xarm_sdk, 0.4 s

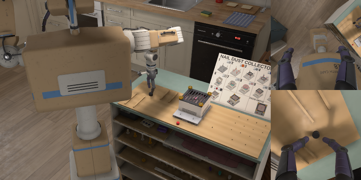R 345 -425 62, 0 1 -100, 100 6 0, 38, tips 0 -28 146, 0 27 147. L 275 72 559, 0 0 -100, 0 -100 0, 126, tips 0 75 146, 0 -74 147. Base. Camera -1206 6 1148, 81 -17 -56, -22 -97 -2
right.set_servo_cartesian([344.6, -425.4, 62.4, -179.8, -0.4, 93.5])
right.set_gripper_position(258)
right.move_thumb(0.0, -27.9, 145.8)
right.move_index(0.0, 26.9, 146.5)
left.set_servo_cartesian([275.3, 71.8, 558.5, -179.9, 0.2, 0.0])
left.set_gripper_position(850)
left.move_thumb(0.0, 74.6, 146.0)
left.move_index(0.0, -74.0, 146.6)
base.move(0.0, 0.0, 0.0)

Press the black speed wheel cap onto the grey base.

right.set_servo_cartesian([343.9, -426.3, 58.7, -179.8, -0.4, 93.5])
right.set_gripper_position(259)
right.move_thumb(0.0, -27.7, 145.6)
right.move_index(0.0, 26.2, 146.4)
left.set_servo_cartesian([275.2, 71.8, 558.6, -179.9, 0.2, 0.0])
